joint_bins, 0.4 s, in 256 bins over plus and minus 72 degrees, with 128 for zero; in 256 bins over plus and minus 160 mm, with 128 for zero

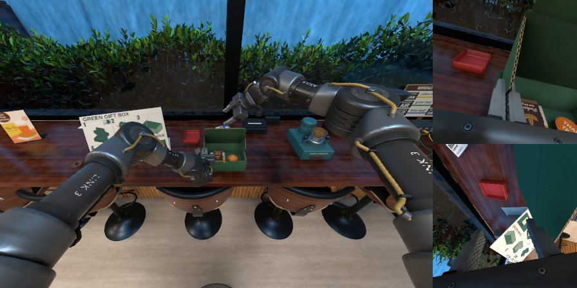R joints 100 14 -99 56 -45 20 45, 764 -48 298, 38 58 -72, -88 0 -47, 64. L joints 87 0 -139 80 -18 -75 -23, 724 63 114, 99 1 -15, 1 -100 1, 2. Torso joints 916. Base. Head 0 40. Camera 135 0 652, 77 0 -64, 0 -100 0

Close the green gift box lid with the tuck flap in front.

127 131 129 135 129 125 128 148 128 128 128 128 128 128 128 0 128 128 128 128 128 128
